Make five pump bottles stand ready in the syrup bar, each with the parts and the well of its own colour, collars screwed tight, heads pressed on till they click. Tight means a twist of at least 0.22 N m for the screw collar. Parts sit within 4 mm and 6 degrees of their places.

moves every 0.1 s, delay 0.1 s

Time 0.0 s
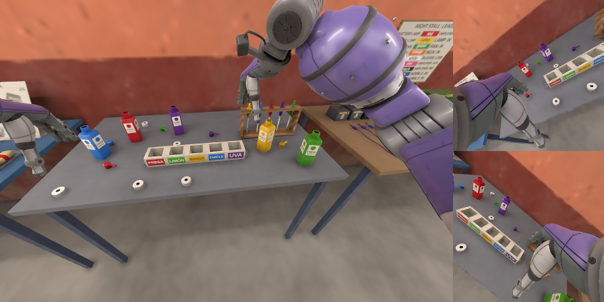C540 R516544350500600500475500597096t515488623i521606624m504606625r487607622e584533304 L408551313500600500525500403096t515512623i521394624m504394625r488393622e382542234 E485540

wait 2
R499501499499500502500
R497502498498501504500
R495502496496501506500e504501498
R493503494494502509500e506500497
R492503492492503512500e507501496
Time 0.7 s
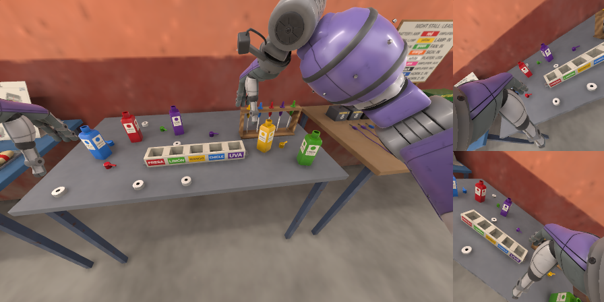C540 R515545349494600496476502597096t515488623i521606624m504606625r487607622e585534304 L408551313500600500525500403096t515512623i521394624m504394625r487393622e382543234 E485540

R489504490490503515500e509503495
R488502489488504517500e509503495
R487501487486506519500e510504494
R486497485483507522500e511504493
R485494483480509524500e512504492
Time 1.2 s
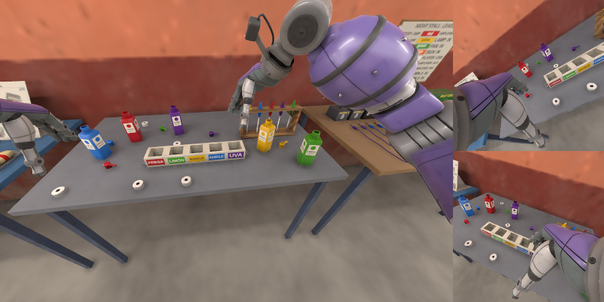C540 R506545341460588475482518597096t515488623i521606624m504606625r487607622e590535301 L408551313500600500525500403096t515512623i521394624m504394625r487393622e382542234 E485540

R485490482476510526500e513504491
R487484482473512527500e514503490
R489479484470513528500e516503488
R491473487466515530500e515504488
R495467491462516531500e517503486
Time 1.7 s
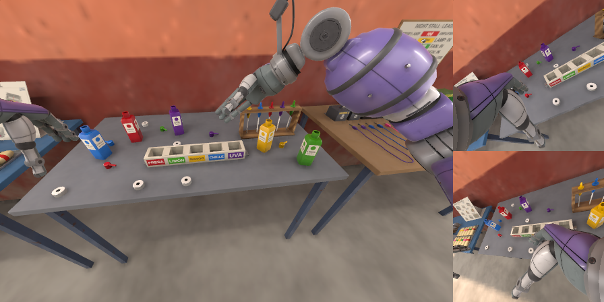C540 R498534332418538457484557581096t515488623i521606624m504606625r487607622e597537295 L408551313500600500525500403096t515512623i521394624m504394625r488393622e382543234 E485540

R501464496458516531500e516503486
R507459502454517532500e517502484
R513458510451518532500e517501483
R520458518447518533500e517500482
R528460526443517535500e518498481
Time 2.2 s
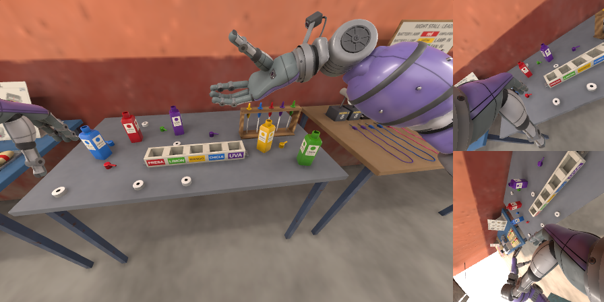C540 R502510336410458490457587524096t515488623i521606624m504606625r487607622e606538287 L408552313500600500525500403096t515512623i521394624m504394625r487393622e382543234 E485540

R536466533441515535500
R544473538439515537500
R549482540440514538500
R555493543438513540500
R558504541438512542500
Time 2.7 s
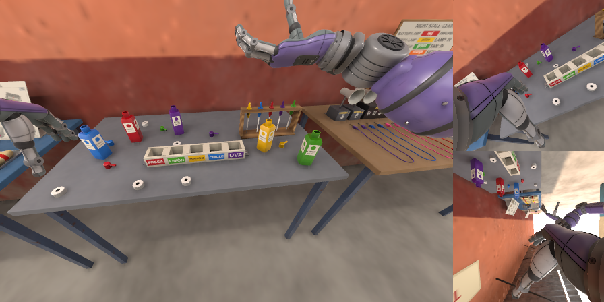C540 R524497356451441564414541471096t515488623i521606624m504606625r487607622e613537279 L408551313500600500525500403096t515512623i521394624m504394625r488393622e382542234 E485540

R561515538437513545500
R559525531440513545500
R559533525441514548500
R555538516444515548500
R550544507446517549500
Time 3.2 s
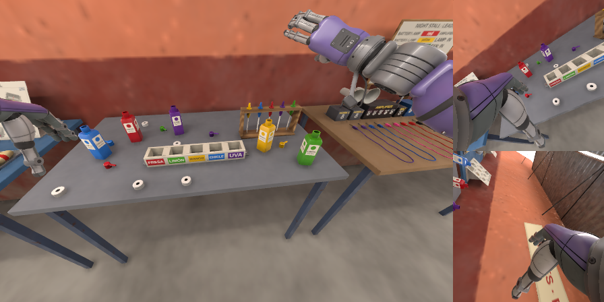C540 R557511374492519598420441505096t515488623i521606624m504606625r487607622e620532267 L408551313500600500525500403096t515512623i521394624m504394625r487393622e382542234 E485540

R545545497449519548500
R540539491454522544500
R531522490464521530500
R520503492476516512500
R514492490482512501500
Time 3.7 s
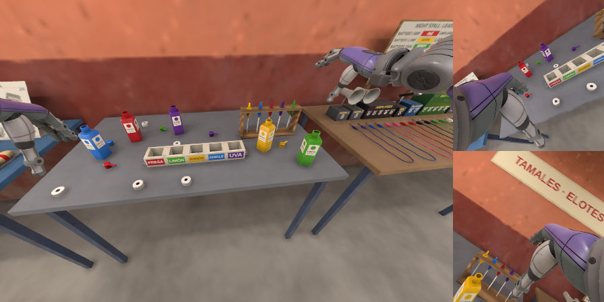C540 R578531370484579559488439579096t515488623i521606624m504606625r487607622e623527259 L408551313500600500525500403096t515512623i521394624m504394625r487393622e382542234 E485540

R511490486484508498500
R509492482484504497500
R507495479483501497500e496506512 Le501500500
R506502478482497495500e494509513
R506515482482490492500e493512515
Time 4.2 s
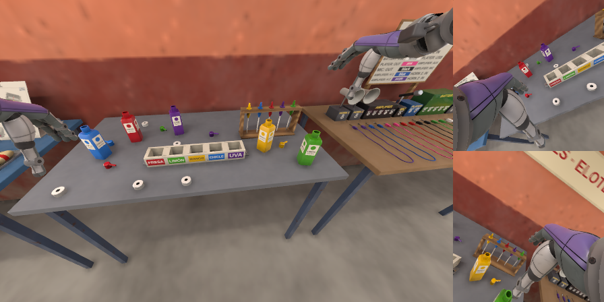C540 R582528361491593537492463592096t515488623i521606624m504606625r487607622e621529263 L408551313500600500525500403096t515512623i521394624m504394625r488393622e382543234 E485540

R505522489484484491500e493514515
R503526495487482492500e492514516
R501524497490482493500e492512515
R500522496491482494500e493511512
R499520495493482496500e494509510
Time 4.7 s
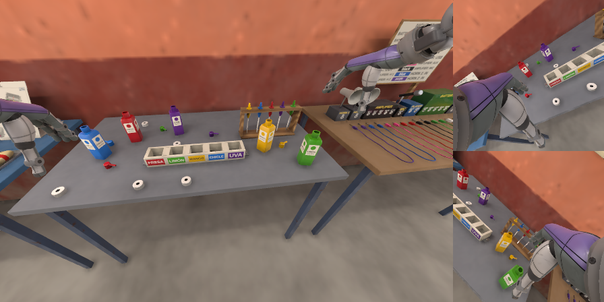C540 R584540355498599512462489592096t515488623i521606624m504606625r487607622e618535270 L408551313500600500525500403096t515512623i521394624m504394625r487393622e382543234 E485540

R498517496494484497500e494509509
R498515496495485498500e494509508
R499512497496487499500e495508506
R499511497497488499500e496506505
R499509497498490499500e497505504
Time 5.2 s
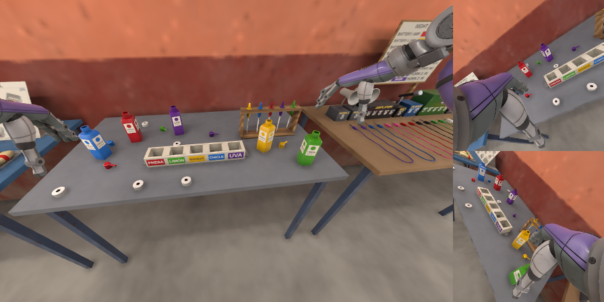C540 R583548353500600502438498578096t515488623i521606624m504606625r487607622e615540274 L408551313500600500525500403096t515512623i521394624m504394625r488393622e382543234 E485540

R498507497498493500500e497504504
R499505498499495500500
R500502499499497500500
R500501500
hold
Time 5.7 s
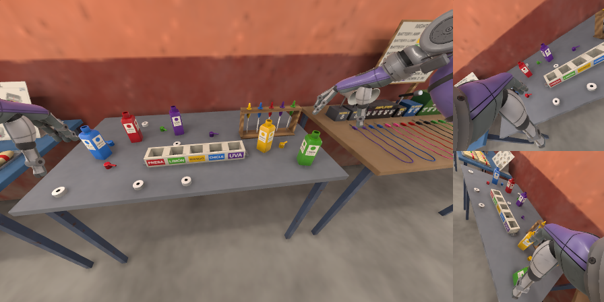C540 R583551352500600500430500571096t515488623i521606624m504606625r487607622e614542276 L408551313500600500525500403096t515512623i521394624m504394625r488393622e382543234 E485540

hold
hold
E508503
E528510
E551518
E562521
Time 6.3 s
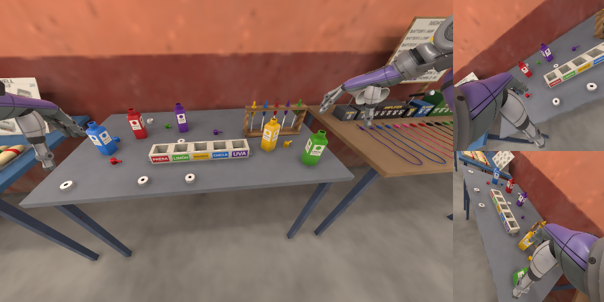C541 R589550347500600500434500575096t515488623i521606624m504606625r487607622e616541270 L413551318500600500520500402096t515512623i521394624m504394625r488393622e382542241 E488541

E550517
hold
hold
hold
hold
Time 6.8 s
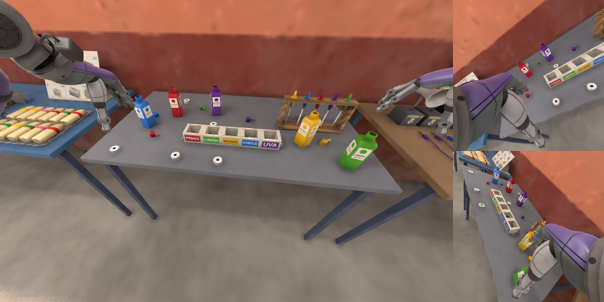C545 R611549328500600500450500587096t515488623i521606624m504606625r487607622e622540247 L433550334500600500500500400096t515512623i521394624m504394625r488393622e387541265 E500545

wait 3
B505500499
B514500497
B526499493
B538499490
B550498488
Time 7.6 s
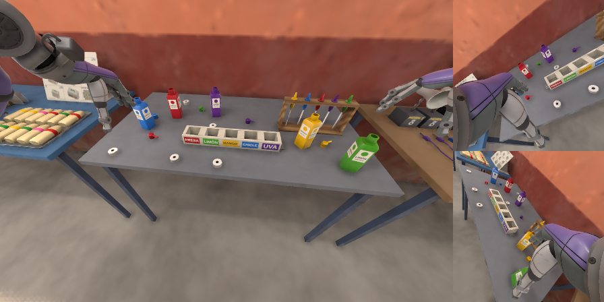C545 R611548328500600500451500587096t515488623i521606624m504606625r487607622e623540249 L433549335500600500500500400096t515512623i521394624m504394625r487393622e388541269 E500545

B558498486
B563498485
B567498484
B568497483
B567497483
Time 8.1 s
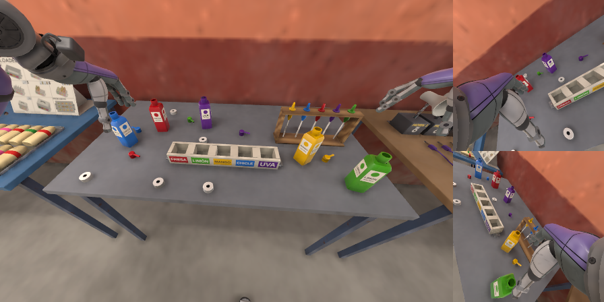C545 R611549328500600500451500587096t515488623i521606624m504606625r487607622e622540247 L433549335500600500500500400096t515512623i521394624m504394625r488393622e387541266 E500545

B564497484
B558498486
B550498488
B541499490
B530499493
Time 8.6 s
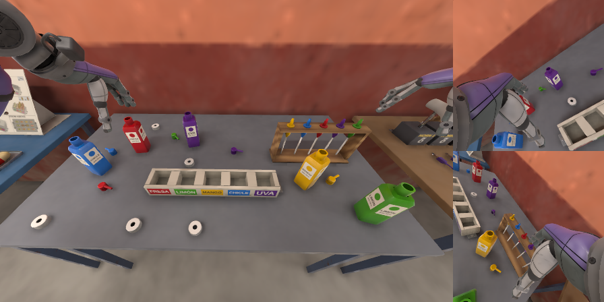C545 R611549328500600500451500587096t515488623i521606624m504606625r487607622e622540246 L433550335500600500500500400096t515512623i521394624m504394625r488393622e387541265 E500545

B518500495
hold
hold
hold
hold
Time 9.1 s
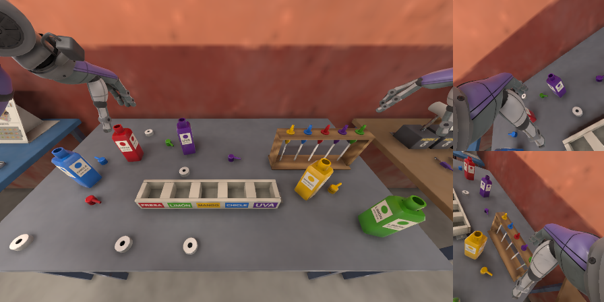C545 R611549328500600500451500587096t515488623i521606624m504606625r487607622e622540247 L433550335500600500500500400096t515512623i521394624m504394625r487393622e387541265 E500545

hold
hold
hold
L493502506500499500500t500499500i500501500m500501500r500501500
L486506514500498500500t500494501i500506501m500507500r500507500
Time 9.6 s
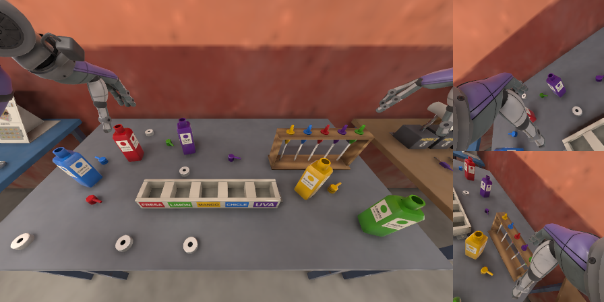C545 R611549328500600500451500587096t515488623i521606624m504606625r487607622e622540247 L433549335500600500500500400096t515512623i521394624m504394625r488393622e387541265 E500545

L477515522500497500500t500489501i500511501m500512500r500512500
L472522526500497500500t500485501i500514501m500512500r500512500
L469527529500497500500t500487500i500512500m500512500r500512500
L469527530501497500500t500495500i500502500m500501500r500506500
L468528530501497500500t500483500i500509500m500506500r500505500
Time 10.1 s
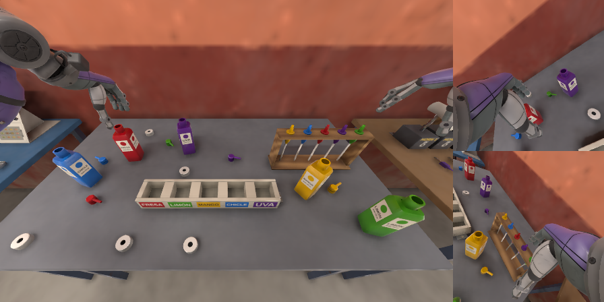C545 R611549328500600500451500587096t515488623i521606624m504606625r487607622e622540247 L421558346500600499504499400072t515496624i521410626m504408625r488408622e387543265 E500545

L469528529501496501500t500498500i500503500m500504500
L471526527t500490500i500505500m500504500r500502500
L476522523501497500500t500506500i500498500m500501500
L481516518
L487511512
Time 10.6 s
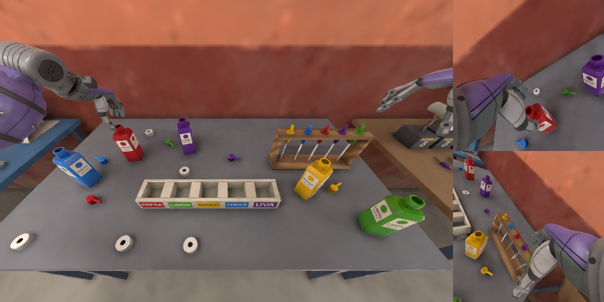C545 R611549328500600500451500587096t515488623i521606624m504606625r487607622e622540247 L405572361501600500510500401059t515488625i521415626m504413625r488413622e391548268 E500545

L494505506500499501500
L498502502
hold
hold
L501514499
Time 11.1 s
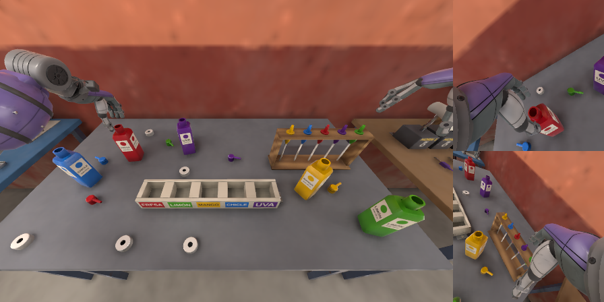C545 R611549328500600500451500587096t515488623i521606624m504606625r487607622e622540247 L403574363500600500511500401064t515492625i521414626m504413625r488413622e392548269 E500545

L501528499501499500500
L500534499
L500530500t500498500i500502500m500503500r500503500
L500523500t500493500i500507500m500508500r500508500
L500514500t500489500i500511500m500512500r500512500
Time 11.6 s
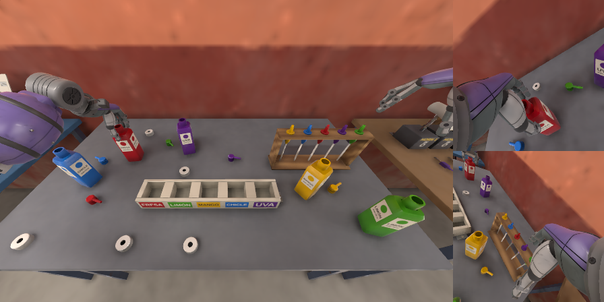C545 R611549328500600500451500587096t515488623i521606624m504606625r487607622e622540247 L403587363500600500512500401062t515492625i521415626m504415625r488415622e392554266 E500545

L500507500t500500499i500500499m500501500r500505500
Lt500490499i500504499m500501499
Lt502476496i500511499m500505499r500503500
Lt503464491i499519497m500510498r500505499
L500498500r500506499e498496500
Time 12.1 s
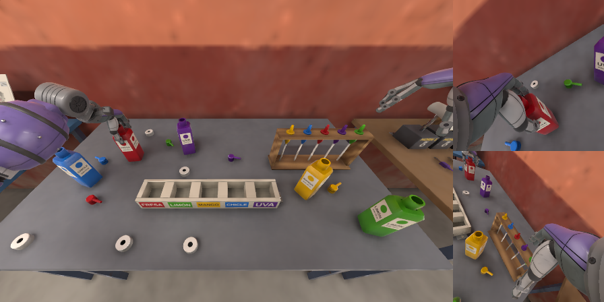C545 R611549328500600500451500587096t515488623i521606624m504606625r487607622e622540247 L403590363500600501512501401050t515486624i521421625m504420625r488420622e392554266 E500545

L500485500t503464490i499521496m500513497
L500469500500501500500t502465490
L503452496500502500500r501506499
L509447490500502500500t500467491i500520496m501511497
L519459477500502500500t500469493i500518497m501510498r501505499
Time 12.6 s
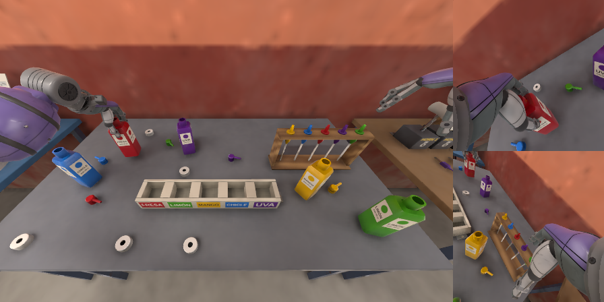C545 R611549328500600500451500587096t515488623i521606624m504606625r487607622e622540247 L404577362500600500510500401049t517485624i520421625m504421625r487422621e390548267 E500545

L530477464500503500500t499472493i500517497
L535492457500503499500t499473494i500516497m500509498r500504500
L537496455500503499500t498475495i500515498e485495475
L537499455t498476495i500514498m500508498e488494479
L537499454499502500500t499476495e490495482
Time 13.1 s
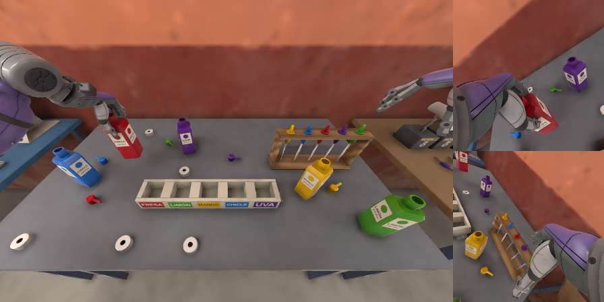C545 R611549328500600500451500587096t515488623i521606624m504606625r487607622e622540247 L418568345500600501506501400049t516486624i520421625m504421625r487421622e385546258 E500545

L538500454499503500500i500513498e493495487
L537499455499503500500t500473495i500514498
L534501459499503499500t500471493i500515497m501509498
L531503463i500516497
L521508475
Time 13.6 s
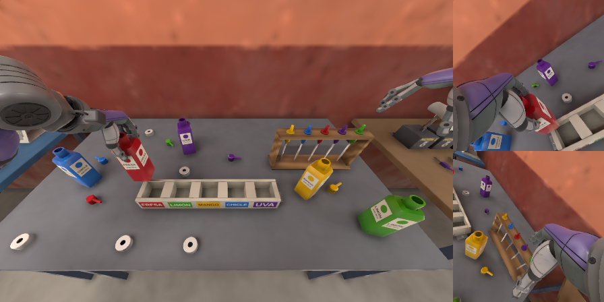C545 R611549328500600500451500587096t515488623i521606624m504606625r487607622e622540247 L438569320500600501501501400049t515486624i521422625m504421625r487421622e381544251 E500545

L511513488499501500500t501469493i500516497r501505499
L504511496
hold
hold
Lt500471493
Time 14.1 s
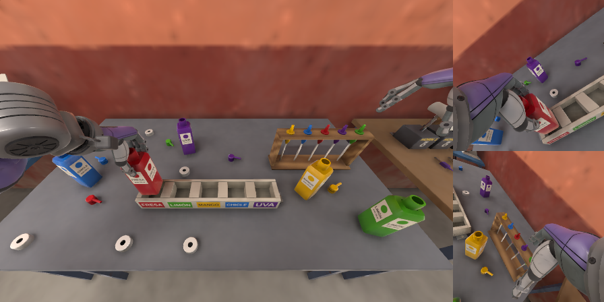C545 R611549328500600500451500587096t515488623i521606624m504606625r487607622e622540247 L443573315500600500500500400049t515486624i521422625m504421625r488421622e381546251 E500545

hold
L500501501500501500500t500472494i499515498
L500505501500502501500
L500508500
L500509500
L500513500
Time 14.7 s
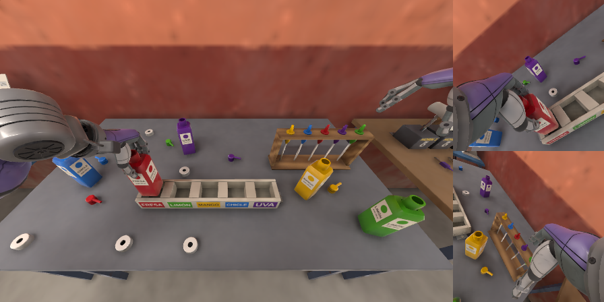C545 R611549328500600500451500587096t515488623i521606624m504606625r487607622e622540247 L443576315499600500498500400049t515486624i521422626m504421625r488421622e381546250 E500545

L500517500
L500518500
L500517500
L500513500
L500508499
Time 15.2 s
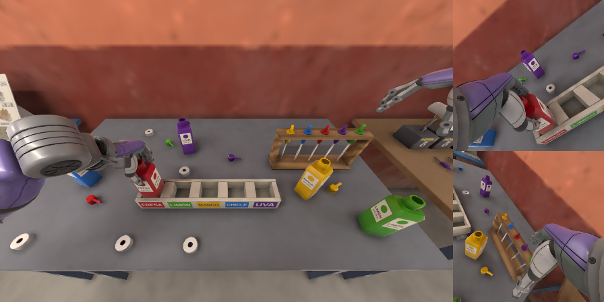C545 R611549328500600500451500587096t515488623i521606624m504606625r487607622e622540247 L443585315499600500498500400049t515486624i521422626m504421625r488421622e381549248 E500545

L500503500
Lt501473494i500514497m500508498r500504499
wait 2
L501501500t500486498i500507499m500504499r500502500
Lt500499500i500500501m501500500r500500501
Lt500501500i500499500m500499500r500499500
Lt500501500i500499500m500498500r500498500
Lt500501500i500498500m500498500r500498500
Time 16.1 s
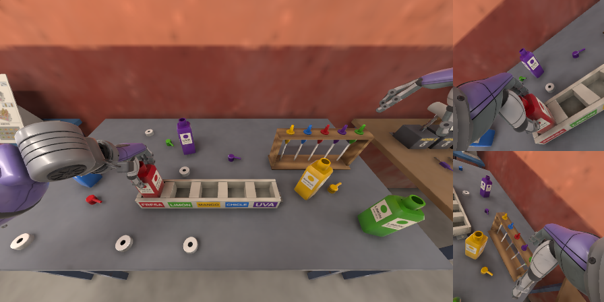C545 R611549328500600500451500587096t515488623i521606624m504606625r487607622e622540247 L443587315499600500498500400053t515488624i521420625m504420625r487420622e381549248 E500545

Lt500502500i500497500m500497500r500497500
L500492500t501499500i500501500m500505500r500505500
L499478500500500499500i500501500m500505500r500505500
L499462500500498499500t500503500i500495500m500495500r500494500
L500451501500496500500t500504500i500494500m500491500
L504456513500495500500m500492500e512497531
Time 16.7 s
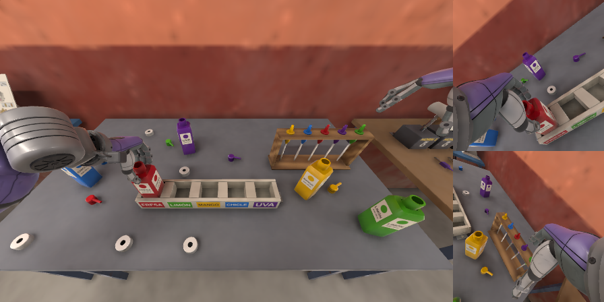C545 R611549328500600500451500587096t515488623i521606624m504606625r487607622e622540247 L442579315500600500499500400054t515489624i521418626m504421625r487421622e381547249 E500545

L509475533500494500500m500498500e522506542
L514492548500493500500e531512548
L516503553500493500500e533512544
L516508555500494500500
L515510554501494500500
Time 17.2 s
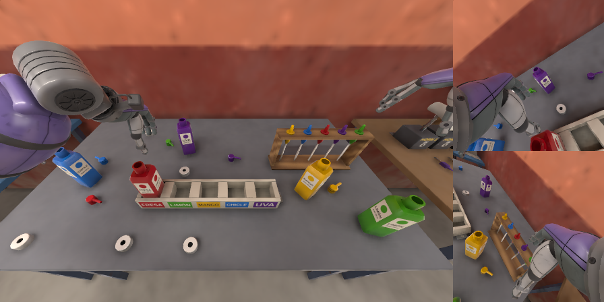C545 R611549328500600500451501587096t515488623i521606624m504606625r487607622e622540247 L448567335501600499511499401064t515493624i521414625m504414625r487413622e396551273 E500545

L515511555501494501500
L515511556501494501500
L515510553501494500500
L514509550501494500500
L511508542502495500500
